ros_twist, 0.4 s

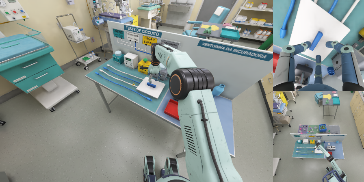R 622 132 88, 0 0 -100, 89 -45 0, 47, tips 0 -32 147, 27 16 147, -27 15 146. Base. Head 5 50. Camera 56 216 600, 64 5 -76, 8 -100 0

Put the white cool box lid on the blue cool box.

twist: {linear: {x: -0.012, y: -0.003, z: -0.065}, angular: {x: 0.00, y: 0.00, z: 0.02}}
gripper: {position: 0.047}
thumb: {thumb_x: 0.000, thumb_y: 0.000, thumb_z: 0.000}
index: {index_x: 0.000, index_y: 0.000, index_z: 0.000}
middle: {middle_x: 0.000, middle_y: 0.000, middle_z: 0.000}
cmd_vel: {linear: {x: 0.000, y: 0.000}, angular: {z: 0.000}}
head: {pan: 0.00, tilt: 0.00}
